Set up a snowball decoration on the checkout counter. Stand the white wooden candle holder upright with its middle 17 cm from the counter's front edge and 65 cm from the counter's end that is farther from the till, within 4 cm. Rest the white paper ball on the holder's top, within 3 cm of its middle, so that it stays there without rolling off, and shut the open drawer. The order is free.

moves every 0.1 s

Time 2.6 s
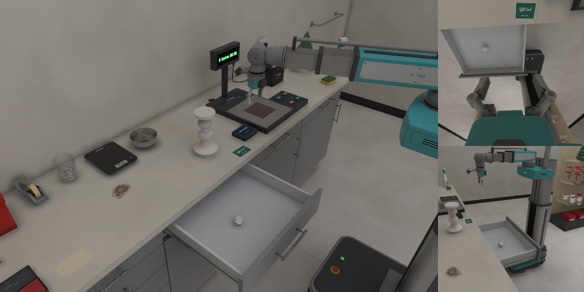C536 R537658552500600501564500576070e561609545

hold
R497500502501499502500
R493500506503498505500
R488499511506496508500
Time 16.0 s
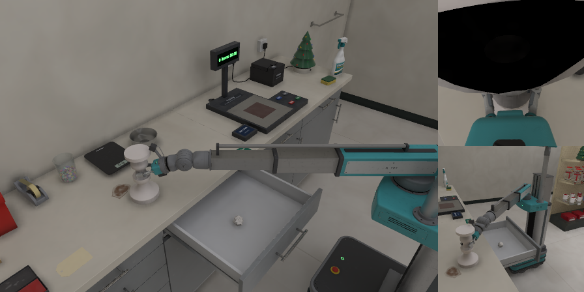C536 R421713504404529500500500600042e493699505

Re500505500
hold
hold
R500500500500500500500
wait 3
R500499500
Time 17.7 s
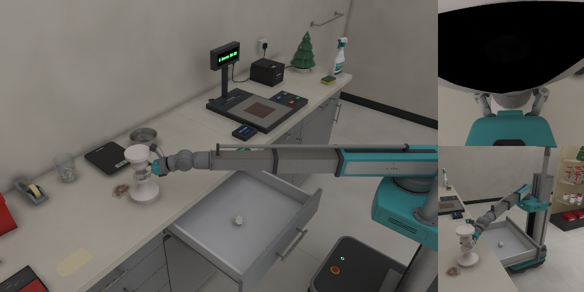C536 R421713504404529500500500600058e492699505

R503500500500500500512
R513501500
R525501500
R538501500
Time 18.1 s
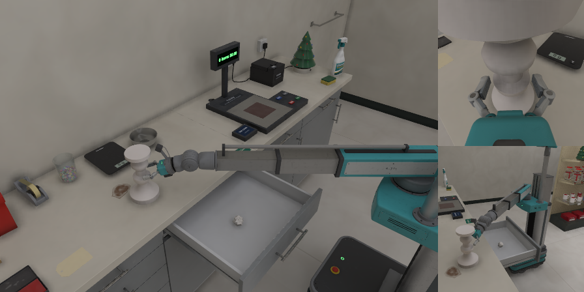C536 R429714504404529500500500600070e498700505

R546500499500500499500
R550502498500500498500
R550505498500500497500
R551509497500499494500
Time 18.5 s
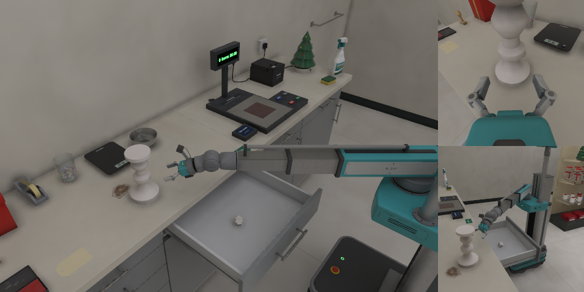C536 R450715504405532500499500600070e519700505

R553512496500499492500
R553513495500499491500
R553514495500499491500
R553514495500499491500
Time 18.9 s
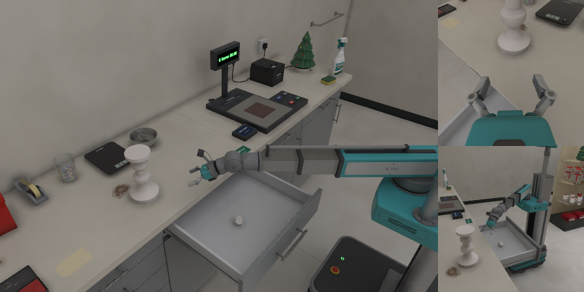C536 R474721502410544498498500600070e540700504

R552513495500499491500
R553513495500499491500
R553513495500500491500
R553513495500500491500
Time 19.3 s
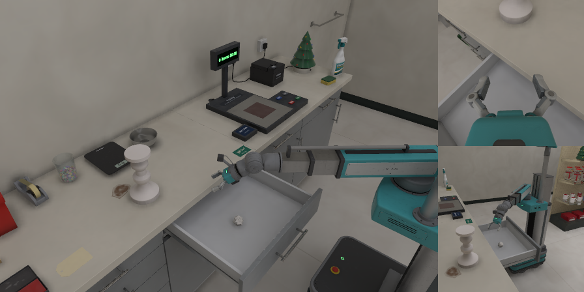C536 R497727500417556498497500600070e560700503

R553513495500499491500
R553512496500499491500
R552512496500499491500
R549511496501499491500
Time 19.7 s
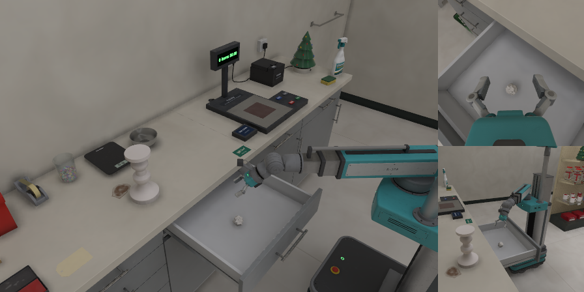C536 R521732498425566497496500600070e579700501

R544509496501499492500
R533507497500500494500
R522505498500500496500
R510503499
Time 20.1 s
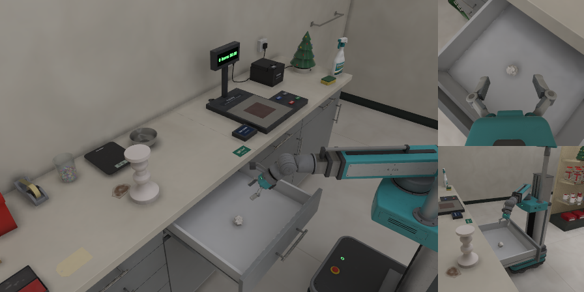C536 R534735497430572497495499600070e591700501

hold
hold
hold
R500504500e500504500
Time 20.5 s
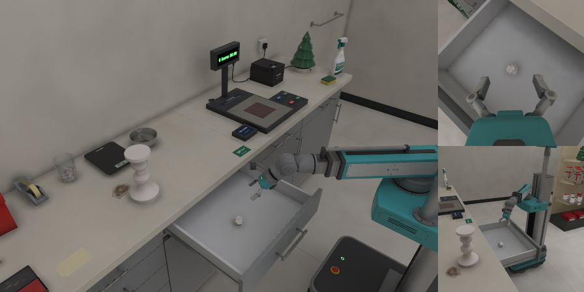C536 R534735497431572497495499600070e592700500

R500510500e500510500
R500516500e500516500
R500521500e499519500
R500527500e498522500
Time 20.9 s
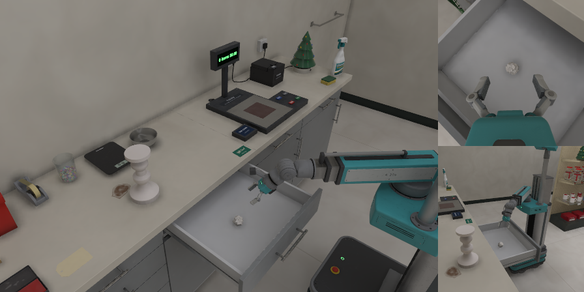C536 R534742497431572497495499600070e592706500

R500530500e496522500
R500527500e498522500
R500526500e499522500
R500525500e500522500
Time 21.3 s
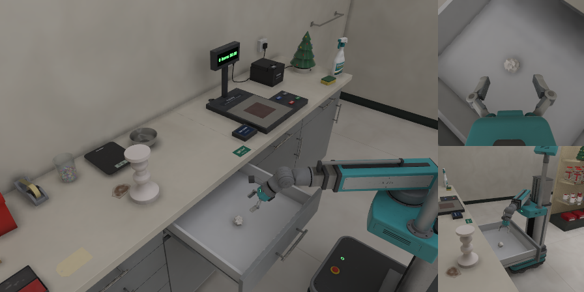C536 R534753497432573497495499600070e591716500

R500526500e499522500
R500526500e499522500
R500526500e499522500
R500526500e499522500
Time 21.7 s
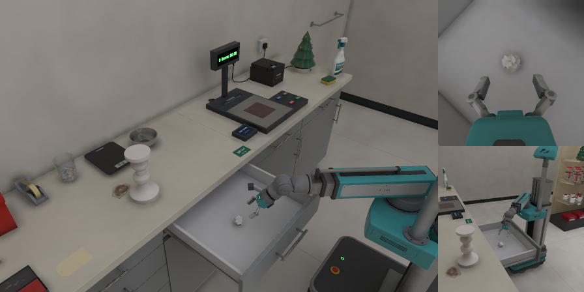C536 R534763497432573497495499600070e591726500

R500526500e499522500
R500525500e500522500
R500522500e501522500
R500516500e502518500
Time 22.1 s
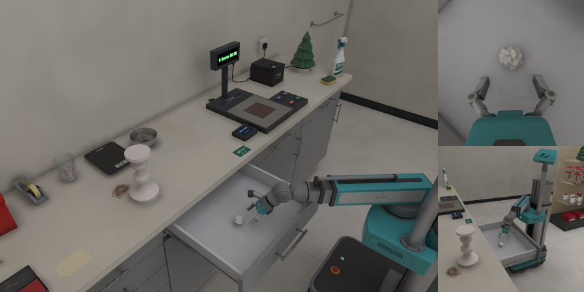C536 R533772497431572497495499600070e592736500

R501508500e501509500
hold
hold
hold
hold
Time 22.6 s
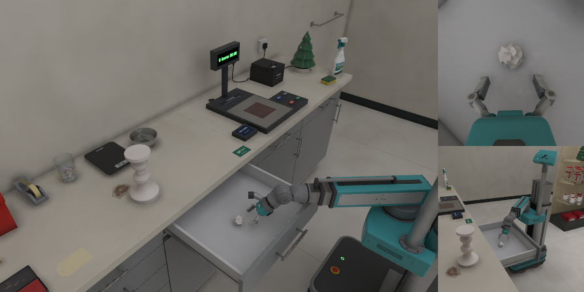C536 R534773497430572497495499600070e592738500

R492503500500500497500
R484506500500500494500
R480507501500500494500
R481506501500500494500
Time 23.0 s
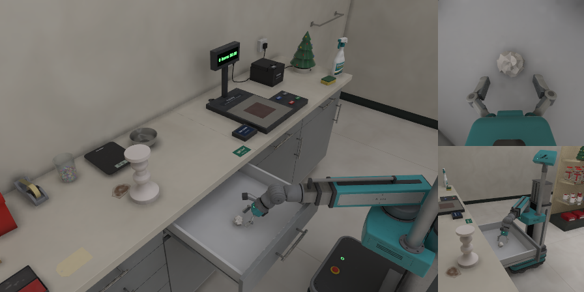C536 R528776497435576497495500600070e584738501

R482506500500500494500
R485505500500500494500
R492503501
hold
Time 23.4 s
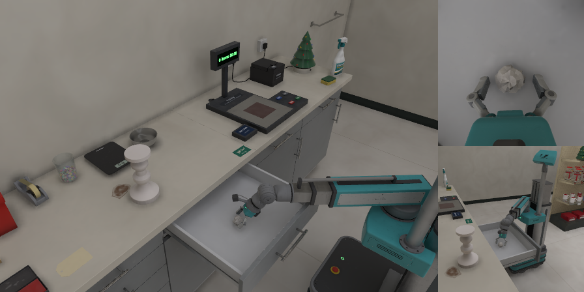C536 R522778498441581497495500600070e575738501

R500500500
R500500500500500500465
hold
hold
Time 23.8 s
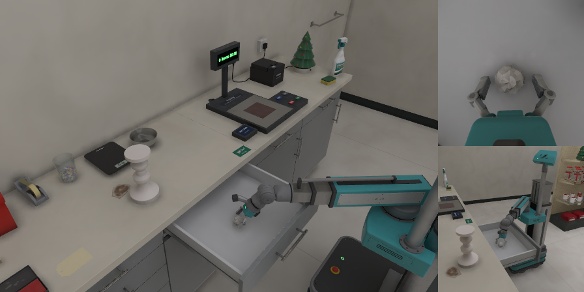C536 R522778498441581497495500600066e575738501

hold
hold
hold
hold
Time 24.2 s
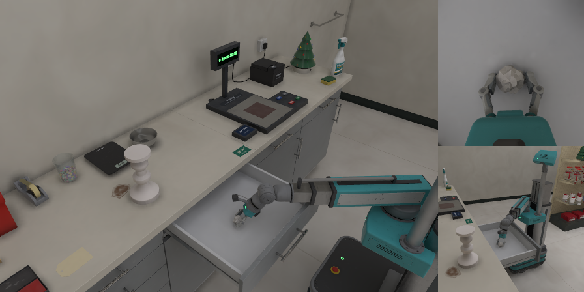C536 R522778498441581497495500600046e575738501

hold
hold
hold
hold
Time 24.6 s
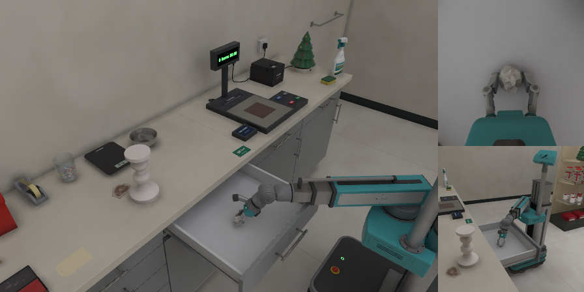C536 R522778498441581497495500600039e575738501

hold
R499501500500500500492
hold
R499499500
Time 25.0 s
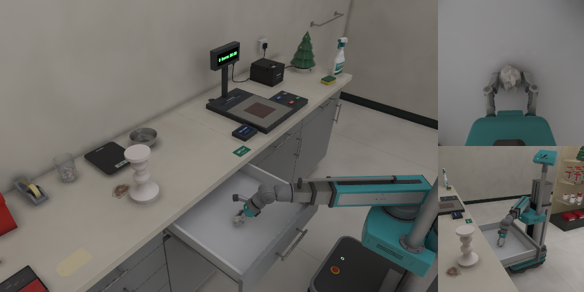C536 R522778498441581497495500600037e576738501

R499495500500501500504e498495499
R499491500500501500506e498491499
R500487499500500500508e499487500
R500484500e499484500
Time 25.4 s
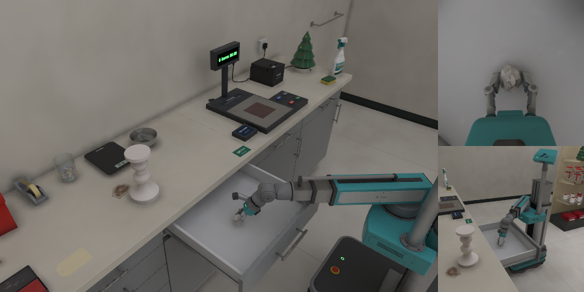C536 R522774498441581498496500600036e575735500

R500480500e500481500
R500477500e500479500
R500475500500500500506e501478500
R500472500e503478500
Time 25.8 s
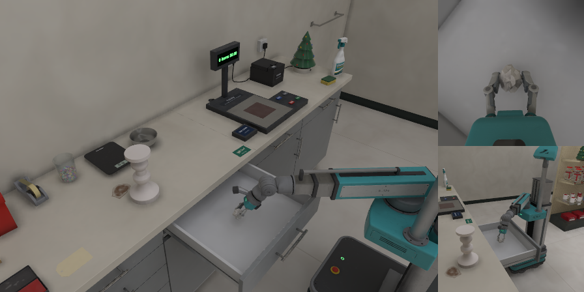C536 R522765498440580498496500600036e575726500

R500473500e502478500
R500474500e501478500
R500473500e501478500
R500474500e501478500
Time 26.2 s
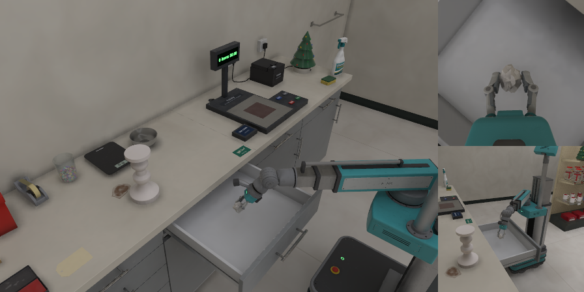C536 R522755498439580498496500600036e576716500

R500473500e501478500
R500473500e501478500
R500473500e501478500
R500473500500500498507e500478500
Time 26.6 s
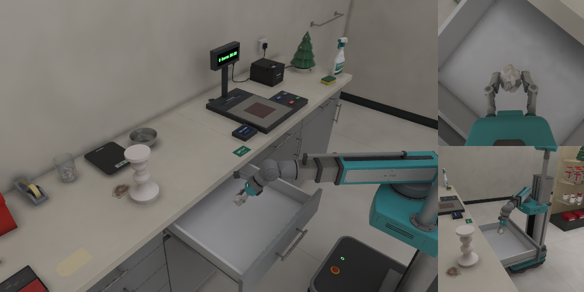C536 R522745498439579498496500600036e576706500

R500473500e501478500
R500475500e500478500
R500474500e500478500
R500474500e500478500
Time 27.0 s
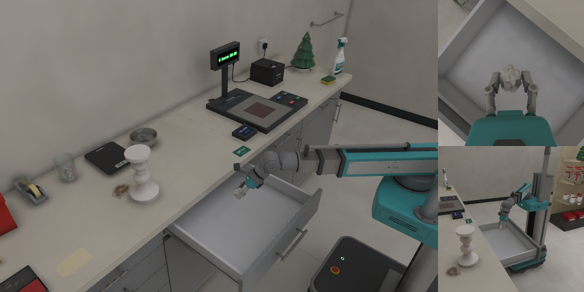C536 R522735498439580498496500600036e576696500

R501473500e501478500
R500473500e501478500
R500474500e500478500
R500474500e500478500
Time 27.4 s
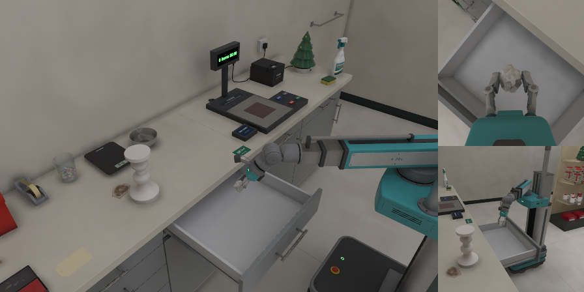C536 R522725498439579498496500600036e576686500

R500474500e500478500
R500474500e500478500
R500475500e500478500
R500474500e500478500
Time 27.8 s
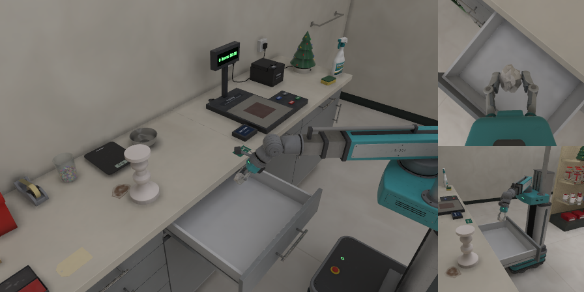C536 R522715498440580498496500600036e576676500

R500473500500500498500e501478500
R500474500e501478500
R500474500e500478500
R500474500e500478500
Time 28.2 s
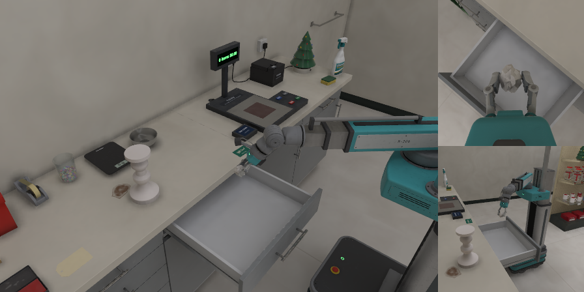C536 R522705498440580497496500600036e576666500

R500474500e501478500
R500473500e501478500
R500474500e500478500
R500477500e499478500
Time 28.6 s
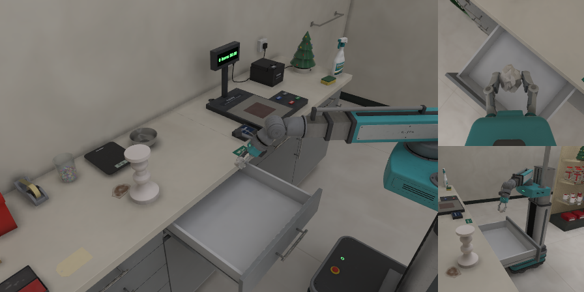C536 R522695498440580497496500600036e576656500

R500481500e497479500
R500486500e498484500
R500490500e500490500
R500495500e500495500
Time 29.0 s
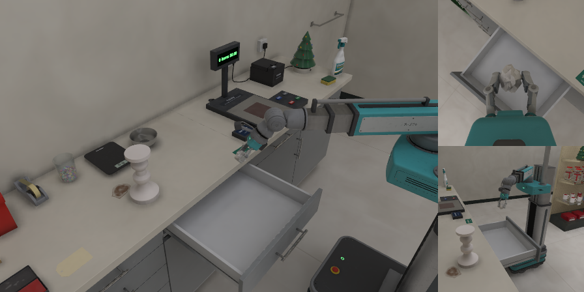C536 R522688498441581498496500600036e575649500

hold
R500500500
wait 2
R489497501500500502500
R476495502500500504500
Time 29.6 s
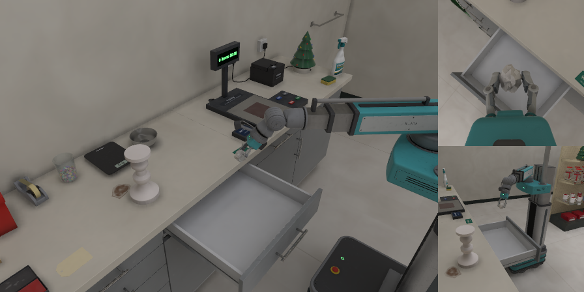C536 R520687498440580498496500600036e574648501

R463493503500500506500
R455490504500501509500
R450489504500501509500
R448489504500501509500
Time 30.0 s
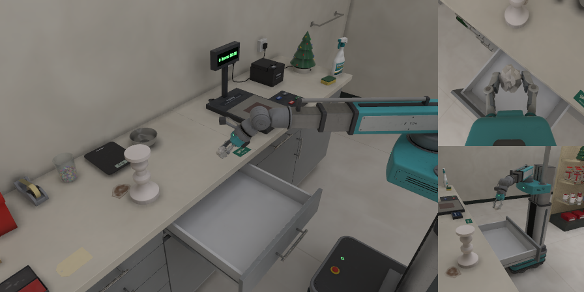C536 R502684499431573498497500600036e560648501

R447489504500501509500
R447489504500501508500
R448491504500501506500
R448493504500500505500
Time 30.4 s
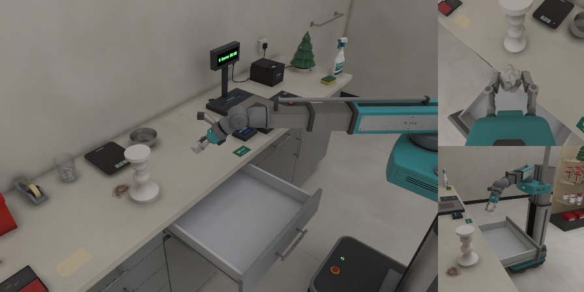C536 R478680500424565499498500600036e540648502

R447495504500500504500
R447497504
R448499504500501501500
R448500504
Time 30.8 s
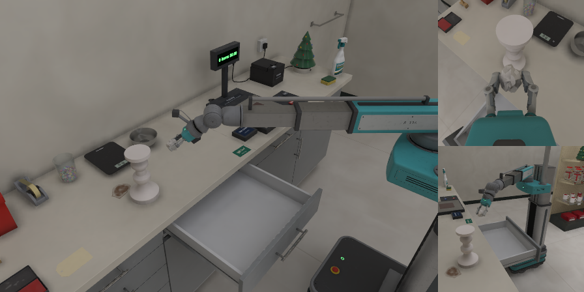C536 R455678502422562499498499600036e518648504

R448501504
R448501504500500499500
R454502504
R462502503500501498500
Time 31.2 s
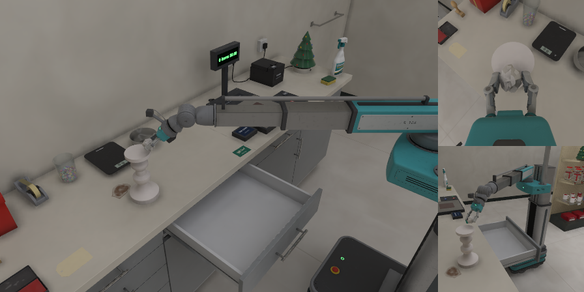C536 R433679503422563499499499600036e495648505

R474504502500501496500
R484505501500500495500
R491506501500500494500
R494507501500500494500
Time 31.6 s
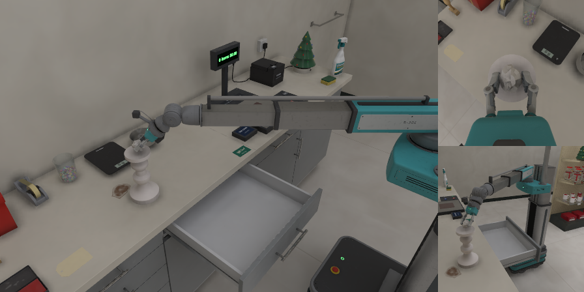C536 R424681504427568500499500600036e484648505

R496507501500500494500
R497506500500500495500
R498503500
hold
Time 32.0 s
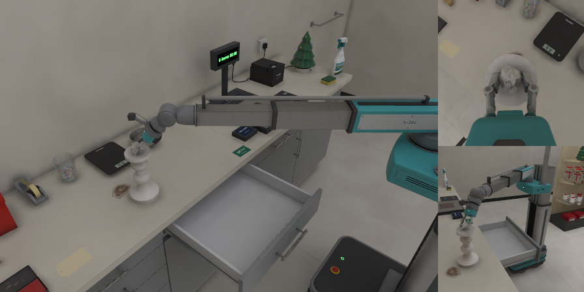C536 R422684504432573500499499600036e480648505

hold
R501500500499500500530
hold
R500500500500500500500
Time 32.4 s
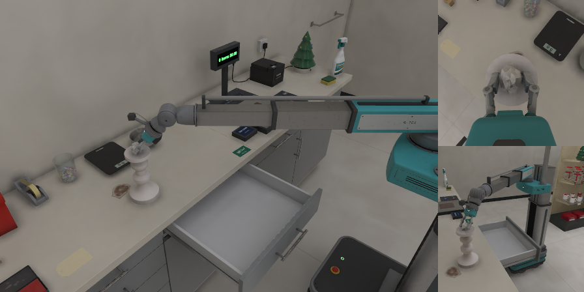C536 R423684504432573499499500600041e480648506

hold
hold
hold
hold
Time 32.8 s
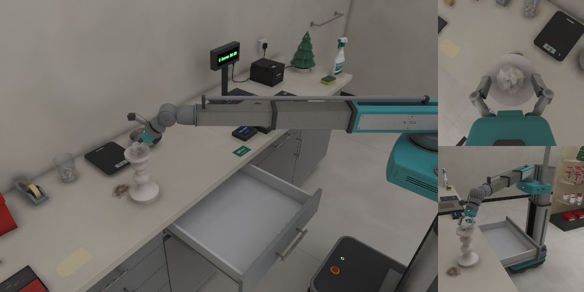C536 R422684504432573500499500600066e480648505

hold
R502499500500500501500
R509496500500500504500
R518492499500500507500
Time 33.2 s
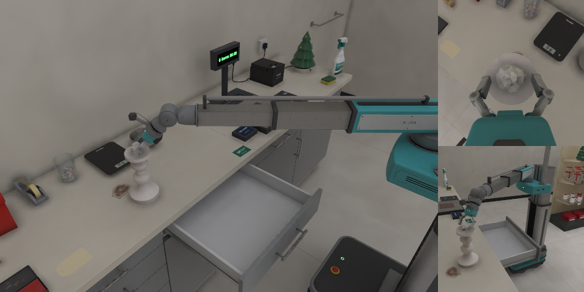C536 R424683504430572500499500600066e483648505

R529488496500501509500
R536487492500502509500
R540491483501503506500
R542496476501505503500
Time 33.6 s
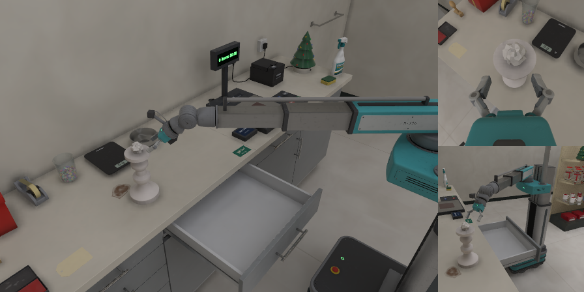C536 R439679501422563502502500600066e501648501

R542499472500505500500
R542500471500505499460
R541501471500506499460
R541501471500506499460
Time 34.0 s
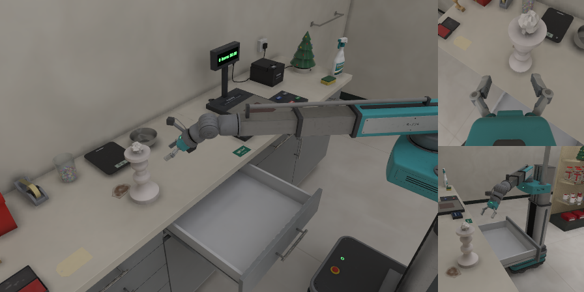C536 R457679488423563508510500599063e519648487

R542501471500506499460
R542501471500505499460
R542501471500505499460
R541501471499506499461
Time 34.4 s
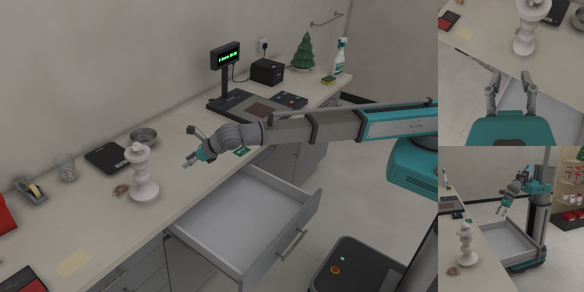C536 R476679476424564515519499598030e537648474

R541501471499506499500
R542501471500505499500
R542501471500505499500
R542501471500506499500
